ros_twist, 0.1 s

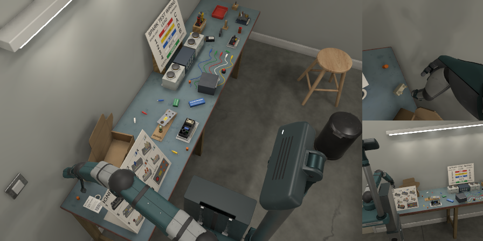R -82 -709 150, -36 -4 -93, 28 -96 -7, 30, tips 15 16 124, 16 78 125, 6 43 74. Base. Camera 329 49 1614, -52 -24 -82, -41 91 0

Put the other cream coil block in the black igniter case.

twist: {linear: {x: -0.032, y: -0.019, z: -0.177}, angular: {x: -0.05, y: 0.07, z: -0.09}}
gripper: {position: 0.030}
thumb: {thumb_x: 0.000, thumb_y: 0.000, thumb_z: 0.000}
index: {index_x: 0.000, index_y: 0.000, index_z: 0.000}
middle: {middle_x: 0.000, middle_y: 0.000, middle_z: 0.000}
cmd_vel: {linear: {x: 0.000, y: 0.000}, angular: {z: 0.00}}
